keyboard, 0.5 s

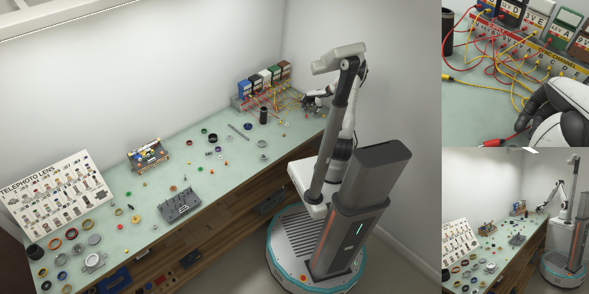R 497 1268 1512, -19 97 -16, -66 0 75, 11, tips 24 43 155, 25 90 156, 9 61 104, -14 56 90, -30 54 81. Base. Camera 2110, -5 72 69, 100 7 0

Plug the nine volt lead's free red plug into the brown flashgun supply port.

> a13 f19 s21 l1 x1 ring 0 1 2 little 0 1 3
